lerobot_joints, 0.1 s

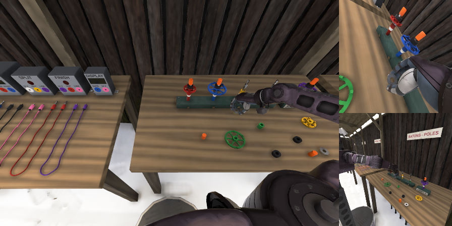R joints 79 95 -102 97 104 -32 -25, 399 -454 65, 0 0 -100, 96 29 0, 23, tips 13 20 105, 21 56 105, 5 54 105, -8 34 50, -18 33 45. Torso joints 692. Base. Camera 121 -28 557, 58 -20 -79, -33 -95 0
{"j1.pos": 78.9, "j2.pos": 95.1, "j3.pos": -102.1, "j4.pos": 97.3, "j5.pos": 103.6, "j6.pos": -31.8, "j7.pos": -25.1, "grip.pos": 28, "thumb_x.pos": 12.5, "thumb_y.pos": 19.7, "thumb_z.pos": 104.6, "index_x.pos": 20.6, "index_y.pos": 55.8, "index_z.pos": 105.4, "middle_x.pos": 5.0, "middle_y.pos": 54.4, "middle_z.pos": 105.2, "ring_x.pos": -8.2, "ring_y.pos": 33.8, "ring_z.pos": 50.3, "little_x.pos": -17.7, "little_y.pos": 33.0, "little_z.pos": 45.3, "t1.pos": 692.4, "forward.pos": 0.0, "left.pos": 0.0, "turn_left.pos": 0.0}

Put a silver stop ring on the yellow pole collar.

{"j1.pos": 83.9, "j2.pos": 96.4, "j3.pos": -94.9, "j4.pos": 96.6, "j5.pos": 103.2, "j6.pos": -44.1, "j7.pos": -23.5, "grip.pos": 10, "thumb_x.pos": 14.4, "thumb_y.pos": 39.1, "thumb_z.pos": 99.5, "index_x.pos": 18.9, "index_y.pos": 45.9, "index_z.pos": 102.5, "middle_x.pos": 4.9, "middle_y.pos": 46.0, "middle_z.pos": 102.1, "ring_x.pos": -8.3, "ring_y.pos": 33.9, "ring_z.pos": 49.1, "little_x.pos": -17.6, "little_y.pos": 33.0, "little_z.pos": 44.2, "t1.pos": 688.8, "forward.pos": 0.0, "left.pos": 0.0, "turn_left.pos": 0.0}
